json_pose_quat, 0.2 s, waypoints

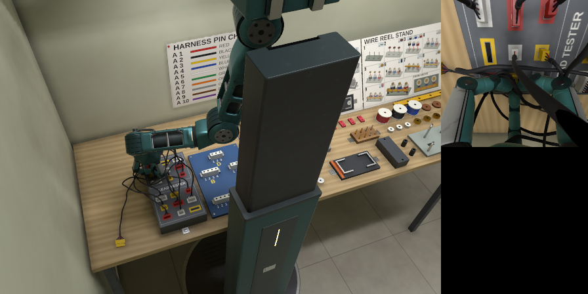R 238 277 834, 0 0 -100, -85 53 0, 7, tips 0 -12 137, 12 7 138, -8 5 133. Base. Camera -630 386 1924, 61 -26 -75, -38 -93 2
{"arm": {"position": [0.238, 0.277, 0.834], "rotation": [0.003, -0.486, 0.874, 0.000], "gripper": 0.007, "thumb": [0.000, -0.012, 0.137], "index": [0.012, 0.007, 0.138], "middle": [-0.008, 0.005, 0.133]}, "base": [0.000, 0.000, 0.000]}

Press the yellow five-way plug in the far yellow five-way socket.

{"arm": {"position": [0.239, 0.274, 0.830], "gripper": 0.023, "thumb": [0.000, -0.022, 0.137], "index": [0.018, 0.011, 0.136], "middle": [-0.019, 0.011, 0.136]}}
